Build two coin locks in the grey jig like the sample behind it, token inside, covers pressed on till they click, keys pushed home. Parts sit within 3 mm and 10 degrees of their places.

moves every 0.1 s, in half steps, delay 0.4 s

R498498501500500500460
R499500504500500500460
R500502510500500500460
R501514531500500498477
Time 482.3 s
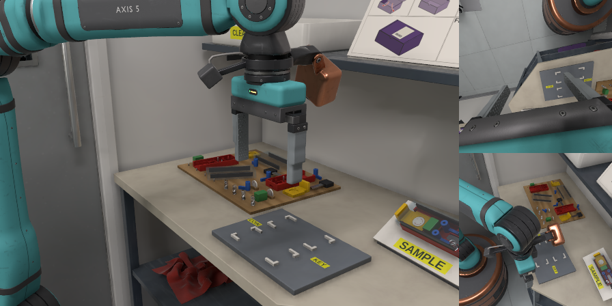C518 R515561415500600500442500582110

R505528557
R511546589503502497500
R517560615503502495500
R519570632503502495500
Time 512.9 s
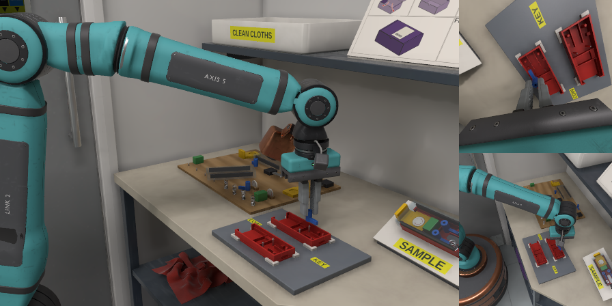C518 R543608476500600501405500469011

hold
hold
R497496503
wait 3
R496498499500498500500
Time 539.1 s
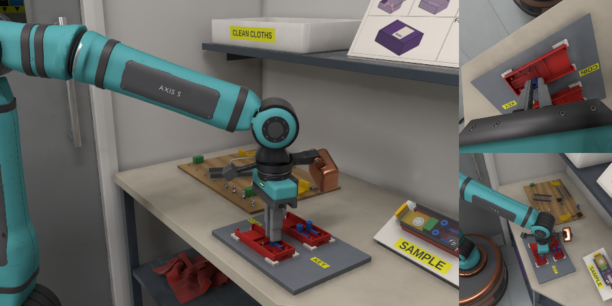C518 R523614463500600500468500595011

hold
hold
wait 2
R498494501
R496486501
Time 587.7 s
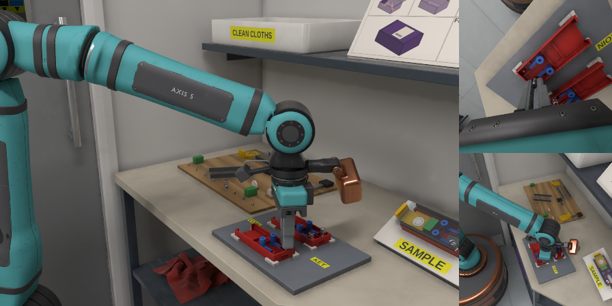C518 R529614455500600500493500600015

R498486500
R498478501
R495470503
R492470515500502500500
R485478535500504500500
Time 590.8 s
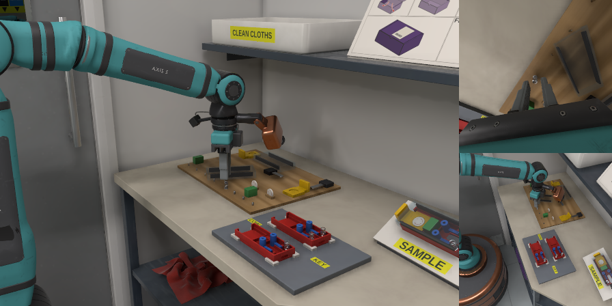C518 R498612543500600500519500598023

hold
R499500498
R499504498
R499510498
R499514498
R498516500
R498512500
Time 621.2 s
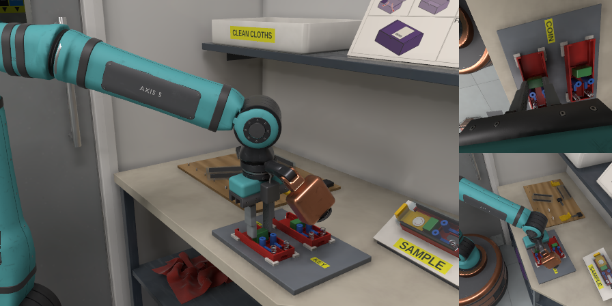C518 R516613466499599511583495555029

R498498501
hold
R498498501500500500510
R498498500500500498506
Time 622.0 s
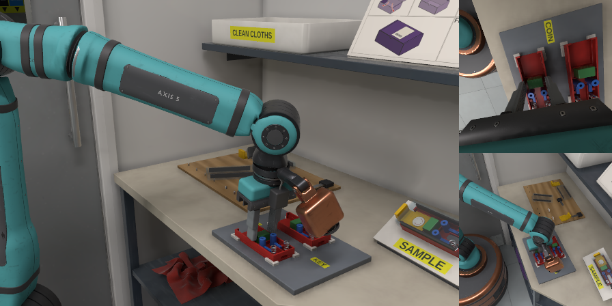C518 R517614465490598514584500555035

R500468508
R510474527500500498500
R521486550499500496485
R533496582498498491500
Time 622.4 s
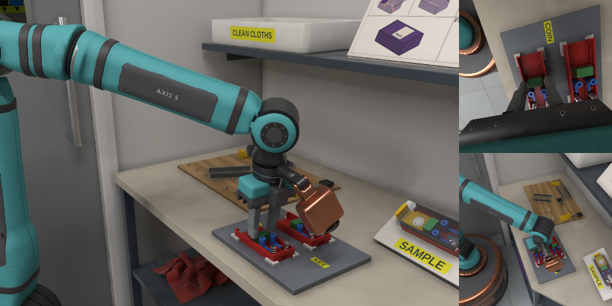C518 R517611465491599514584500555035

R542498605499498489500
R550498622499498487500
R553498626499498487500
R555498629499498485500
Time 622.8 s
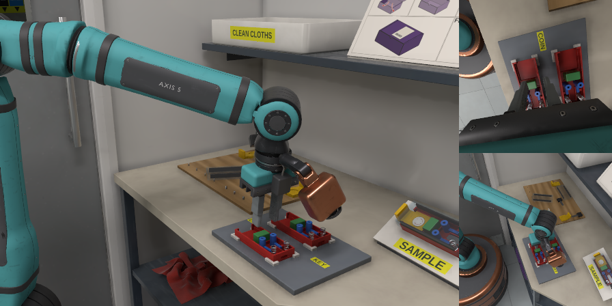C518 R521608473493599514583498555020

R555498629499500485500
R552498630501500486500
R552498630499500485500
R553500628499498485500
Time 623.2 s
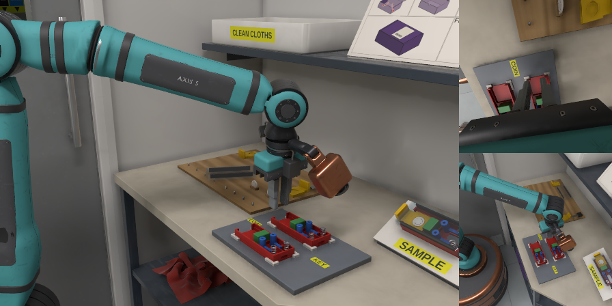C518 R531608495500599512582493557020

R553500626499498485500
R548504613501498488500
R539508594500500490500
R526506562502500492500
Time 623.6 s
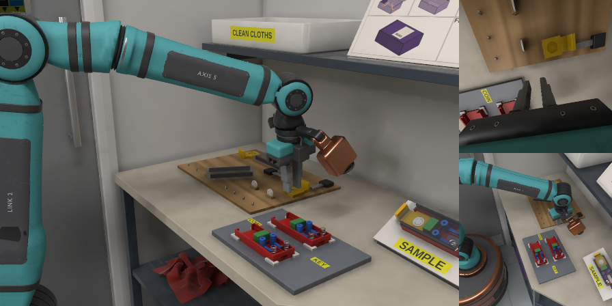C518 R541609519509599511581487557020

R514504536
R505500514
hold
hold
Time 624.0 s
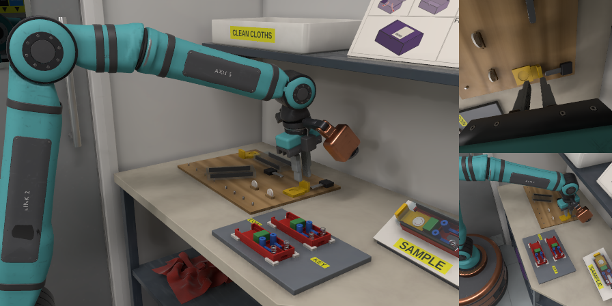C518 R548610537515598510580482558020

hold
R499502498497500503500
R501508496494500509500
R501516496487502518500
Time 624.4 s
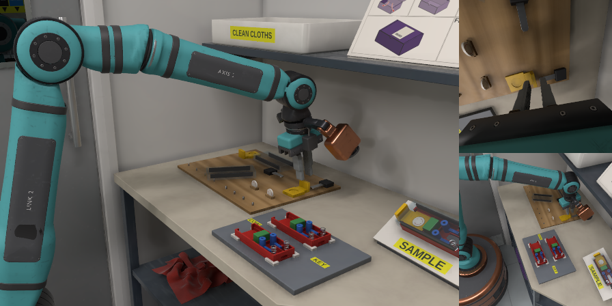C518 R549611538516598511579481558020

R499522498484502525500
R498522500485500521500
R498520500490500514500
R498510500
R498506500
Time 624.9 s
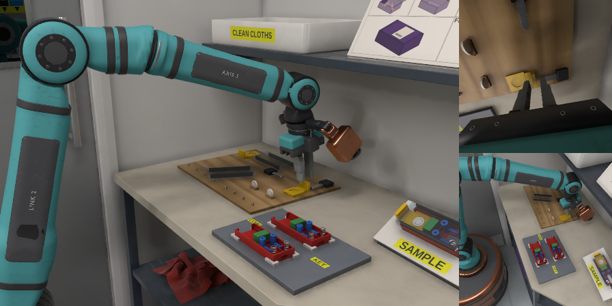C518 R550613538509599506581489558020

hold
R498498500500500500480
hold
hold
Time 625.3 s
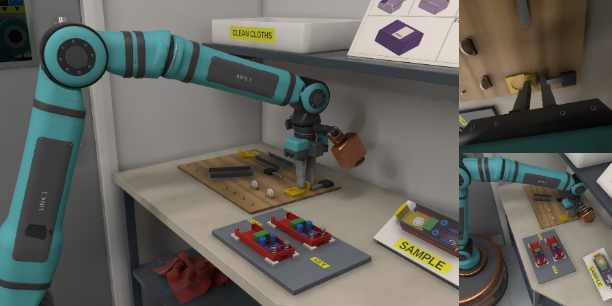C518 R550616538500600501581499558020

hold
hold
hold
R498494500500500498500
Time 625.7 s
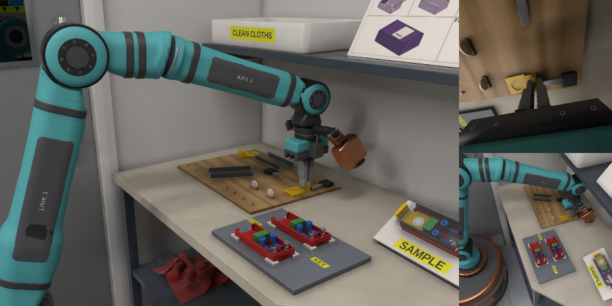C518 R550617538500600501581500558006

R496486499503500495500
R496468499511500482500
R495450497520500470500
R491436494527498459500
R488434489529494456500
R483442477520480462500
R479456462504466474500
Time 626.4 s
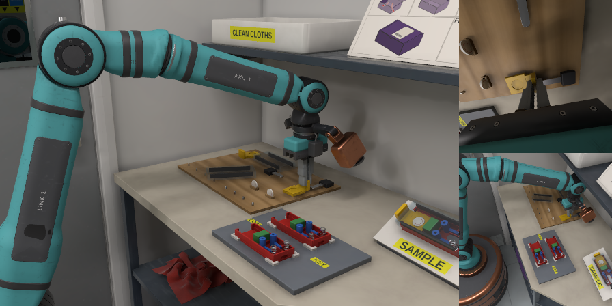C518 R550614538506600504581492558006

R469468441484446488500
R462478427472430497500
R457486415464418504500
R454494410464414505500
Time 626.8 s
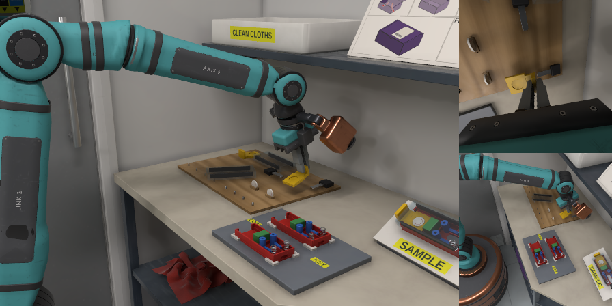C518 R547603535529593520571465561006

R455504408467412508500
R455512408470410511500
R455520408472410514500
R456526413476412515500
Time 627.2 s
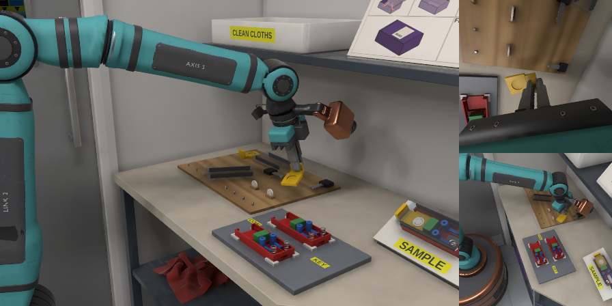C518 R541600522523596516536476590006

R459526422480422514500
R467522434485434513500
R478514455491456510500
R488506474494474507500
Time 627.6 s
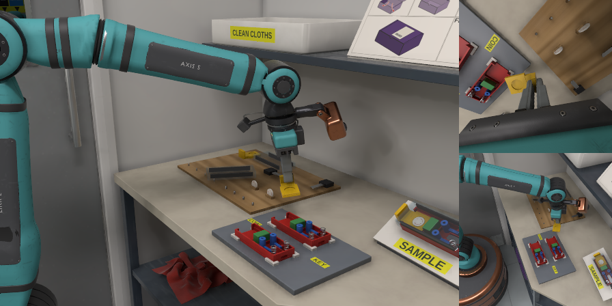C518 R533602505510599507482495598006

R492502490
hold
hold
hold
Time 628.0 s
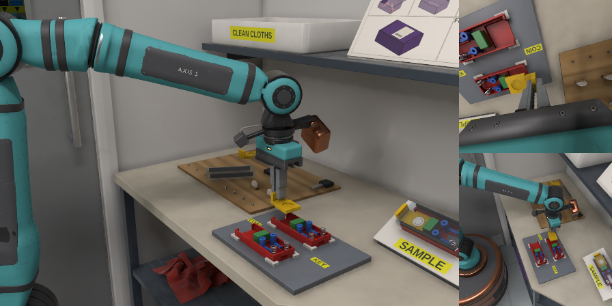C518 R528606494501600501447500585006

hold
R500502502
R501506502
R501510502
R500510500
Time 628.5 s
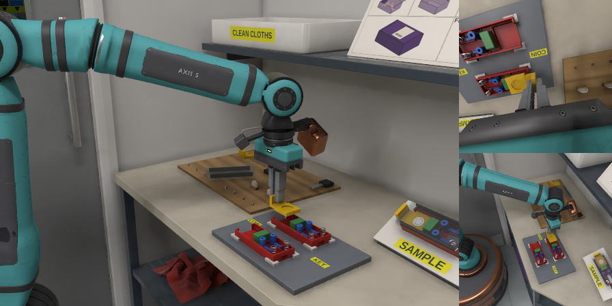C518 R527607493500600500445500583006

R498510500
R498510500
R498510501
R498510501
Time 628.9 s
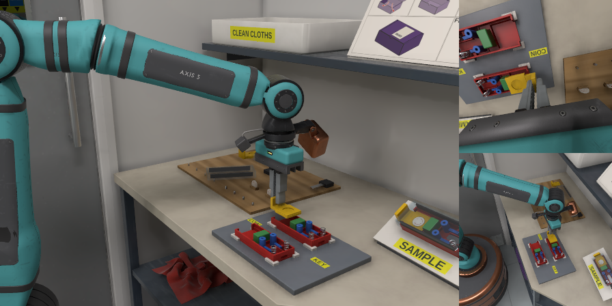C518 R528609494500600500445500583006

R496508501
R495504503
R495502503
R497502503
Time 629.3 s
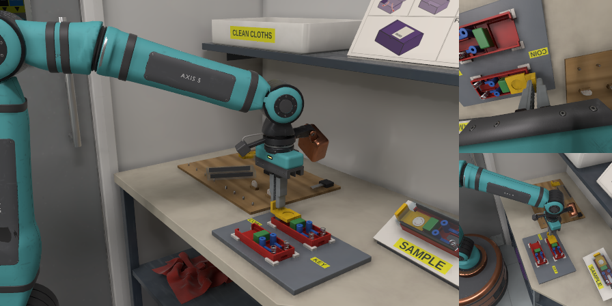C518 R528611494500600500445500583006

R498506501
R498508500
R498510500
R499510498
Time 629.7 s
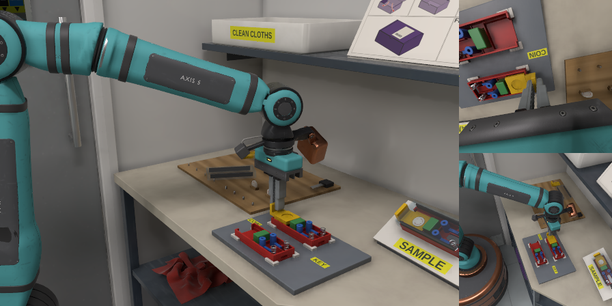C518 R527612494500600500445500583006

hold
hold
hold
R498498501500498500510
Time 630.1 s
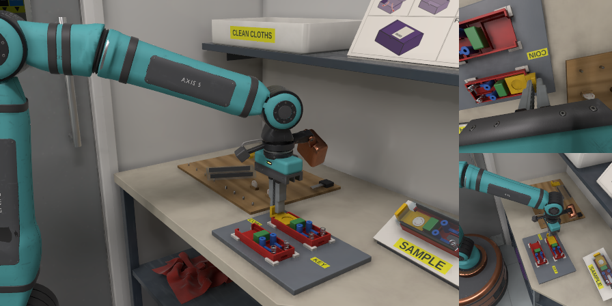C518 R527614494500600500445500583006

R498498501500498500509
hold
hold
R498496500
